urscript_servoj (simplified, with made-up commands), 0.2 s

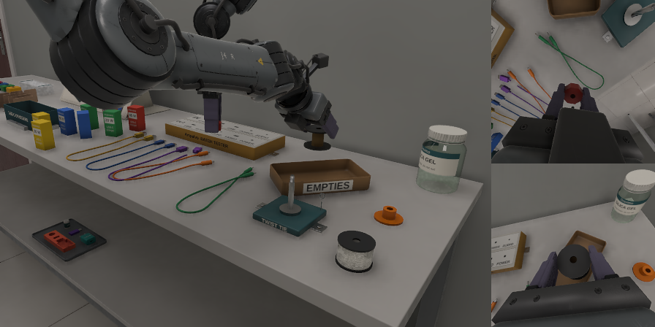R joints 30 5 -69 77 -13 -32 -143, 479 198 1095, 45 63 -63, 81 -58 0, 57. L joints 52 43 -91 126 -84 -38 172, 250 168 1103, 0 0 -100, 2 -100 0, 33. Torso joints 741. Base. Camera 382 -642 1337, -7 93 -37, 100 8 2
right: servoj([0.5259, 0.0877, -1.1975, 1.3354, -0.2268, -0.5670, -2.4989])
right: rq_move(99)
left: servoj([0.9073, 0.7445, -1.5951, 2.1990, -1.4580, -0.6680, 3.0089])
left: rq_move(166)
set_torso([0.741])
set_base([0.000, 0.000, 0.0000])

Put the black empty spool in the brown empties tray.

right: servoj([0.5492, -0.0026, -1.2378, 1.1106, -0.1992, -0.4211, -2.5355])
right: rq_move(115)
left: servoj([0.9068, 0.7456, -1.5947, 2.1998, -1.4565, -0.6677, 3.0076])
left: rq_move(254)
set_base([0.000, 0.000, -0.0001])
